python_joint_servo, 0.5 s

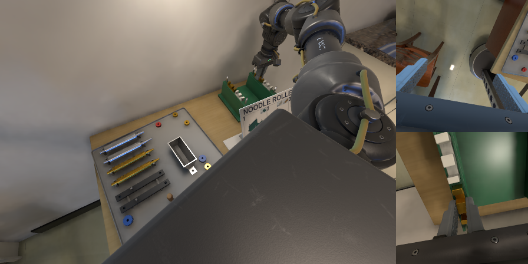R joints 94 65 -128 42 -67 26 -92, 424 -759 121, 0 -1 -100, 28 96 -1, 14. L joints 150 51 -134 118 -80 33 136, 420 400 396, 0 0 -100, -17 -98 0, 110. Torso joints 808. Base. Head -42 56. Camera 103 -48 672, 42 -37 -83, -67 -74 0
right.servo_j([1.645, 1.136, -2.234, 0.733, -1.166, 0.446, -1.605])
right.gripper.move(0.014)
left.servo_j([2.620, 0.885, -2.345, 2.058, -1.399, 0.580, 2.370])
left.gripper.move(0.110)
torso.move(0.808)
base.move(0.000, 0.000, 0.000)
head.move(-0.733, 0.977)

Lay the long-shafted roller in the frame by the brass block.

right.servo_j([1.645, 1.138, -2.233, 0.736, -1.165, 0.444, -1.603])
right.gripper.move(0.027)
